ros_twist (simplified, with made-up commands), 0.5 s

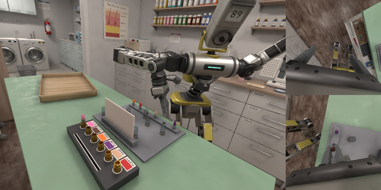R 288 -286 93, 15 31 -94, 91 -42 0, 13. L 337 222 305, 0 0 -100, 0 -100 0, 110. Base. Camera 884 -457 398, -92 9 -37, 6 99 9

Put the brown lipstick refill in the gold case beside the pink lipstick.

right_twist: {linear: {x: 0.046, y: -0.129, z: 0.160}, angular: {x: 0.00, y: 0.00, z: -0.07}}
right_gripper: {position: 0.000}
left_twist: {linear: {x: 0.000, y: 0.000, z: 0.000}, angular: {x: 0.00, y: 0.00, z: 0.00}}
left_gripper: {position: 0.110}
cmd_vel: {linear: {x: 0.000, y: 0.000}, angular: {z: 0.000}}
